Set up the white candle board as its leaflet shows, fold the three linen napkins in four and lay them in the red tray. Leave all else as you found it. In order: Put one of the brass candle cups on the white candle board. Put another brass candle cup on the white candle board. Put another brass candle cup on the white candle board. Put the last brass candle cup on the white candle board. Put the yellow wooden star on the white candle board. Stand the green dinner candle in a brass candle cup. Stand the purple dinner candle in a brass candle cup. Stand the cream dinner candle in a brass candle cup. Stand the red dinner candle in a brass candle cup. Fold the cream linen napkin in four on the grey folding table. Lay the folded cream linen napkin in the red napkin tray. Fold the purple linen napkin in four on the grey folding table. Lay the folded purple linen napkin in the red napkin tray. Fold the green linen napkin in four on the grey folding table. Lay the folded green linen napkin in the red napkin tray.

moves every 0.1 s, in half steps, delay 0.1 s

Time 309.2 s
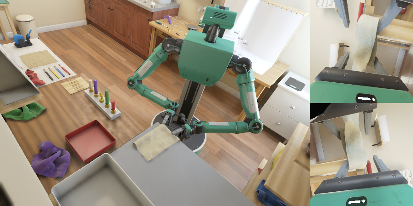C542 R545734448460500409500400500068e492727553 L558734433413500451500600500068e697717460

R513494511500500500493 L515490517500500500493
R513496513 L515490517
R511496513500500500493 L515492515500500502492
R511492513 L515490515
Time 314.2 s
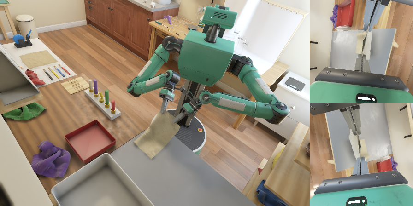C542 R537693441483571432446435446002e495718523 L553691427437573475555565553002e680651424

R477448480517500481500e468438451 L480446476517498481500
R473446480517500483500e455424459 L478446476517498483500
R473446480515502483500e452422466 L476448476515498485500
R474448478515502485500e452422474 L476448474515500485500
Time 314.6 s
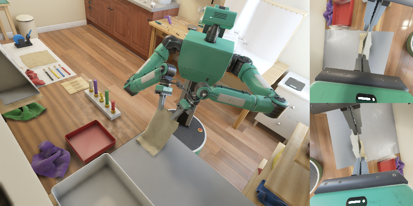C542 R532681436494581442438451439002e490706512 L548679422448584485562549561002e670640423

R474448478515500485500e455420479 L476448474515498485500
R474448476513500485500e457420485 L476448474513498487500
R474448476513502485500e461420489 L478450474513500487500
R474450478513502485500e467420491 L478450476513500485500
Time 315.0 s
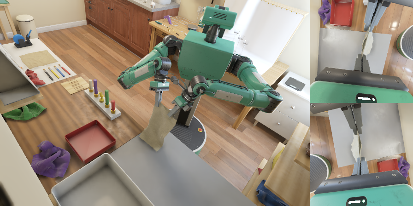C542 R527670431503587451433465434002e480688507 L542668416457590495567535565002e659633424

R475454480513502487500e472430494 L480454478511498487500
R479460484511502489500e478440496 L483462483509498489500
R485470489507502492500e484454499 L491472487507500492500
R491480491504500496500e490470499 L497480492504500496500
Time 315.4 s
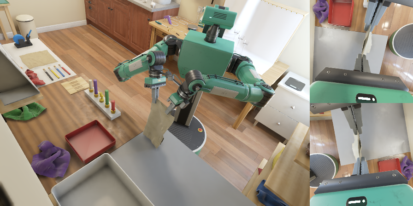C542 R522661427511590459430478432002e474673505 L537659412466594503570523568002e647627427

L500490496
hold
R498500500
hold
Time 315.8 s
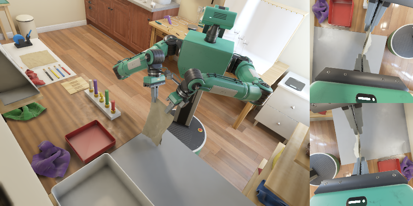C542 R522659426513591460431479431002e473669505 L536657411467594505570521568002e644626428

hold
hold
hold
hold
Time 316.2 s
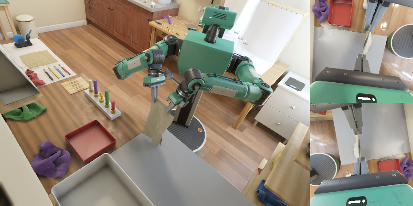C542 R521659426513591460431479431002e473669505 L536657411467594505570521568002e644626428

hold
hold
hold
hold
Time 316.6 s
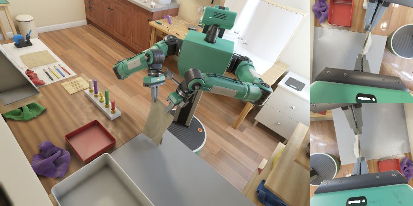C542 R521659426513591460431479431002e473669505 L536657411467594505570521568002e644626428

hold
hold
hold
hold
Re489486509
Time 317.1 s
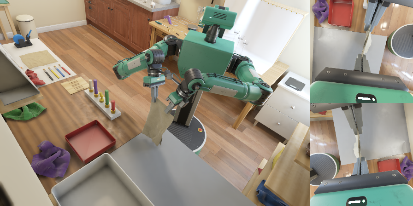C542 R521659426513591460431479431002e473669505 L536657411467594505570521568002e644626428

Re472458522
Re464438529
Re463432533
R498500500500502498500e470430532
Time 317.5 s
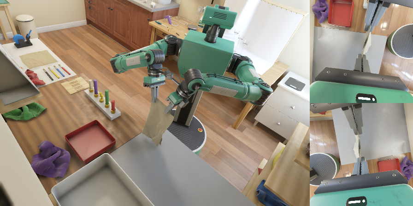C542 R521659426512591460431479431002e468661509 L536657411467594505570521568002e644626428

R500500500e474430532
Re480430527 Le496502502
R498500502e486432525
Re490434523
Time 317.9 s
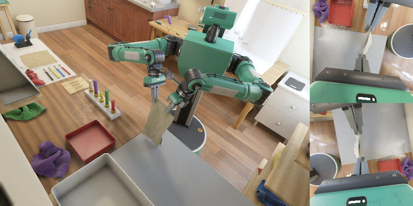C542 R522659426513591460430479431002e462645516 L536658411467594504570521568002e644626428

R498500500e494428524
Re498430522
R498500500502502500500e503434518
Re507432517
